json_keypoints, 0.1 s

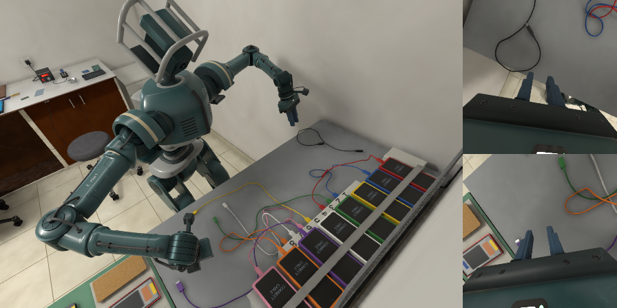R 346 -373 87, -26 24 -94, 67 74 0, 28. L 380 357 121, 34 -4 -94, -12 -99 0, 27. Base. Camera 660 -546 766, -45 60 -66, 85 52 -10
{"right": {"points": [376.5, -402.2, 199.0, 329.6, -391.3, 86.5, 362.1, -355.7, 86.7]}, "left": {"points": [338.9, 361.7, 233.6, 377.3, 333.8, 120.9, 383.0, 380.2, 121.1]}, "base": [0.0, 0.0, 0.000]}

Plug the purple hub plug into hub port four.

{"right": {"points": [376.9, -431.6, 190.6, 328.7, -433.9, 78.1, 350.2, -390.8, 78.3]}, "left": {"points": [339.1, 361.7, 233.5, 377.4, 333.9, 120.8, 383.1, 380.3, 121.0]}, "base": [-0.1, 0.0, 0.000]}
